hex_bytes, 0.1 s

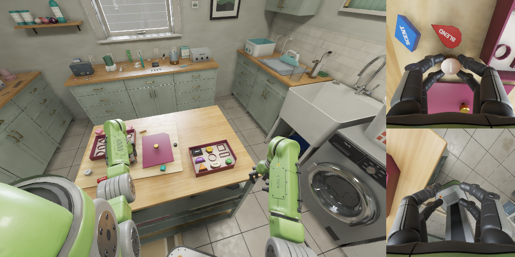R 301 656 298, 0 100 0, 75 0 -66, 34, tips 18 -25 147, 18 25 147, -18 24 146, -18 -25 146. L -370 712 472, 0 100 0, -30 0 95, 24, tips 18 20 147, 18 -20 147, -18 -20 146, -18 21 146. Base. Head 15 45. Camera 743, -1 70 71, 100 2 0

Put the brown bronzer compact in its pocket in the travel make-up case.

800800800800800800B968008008008008008008008008008008008007FD7FF79B800800800EEF8008008008008008008008008008007FE80C800800800800800
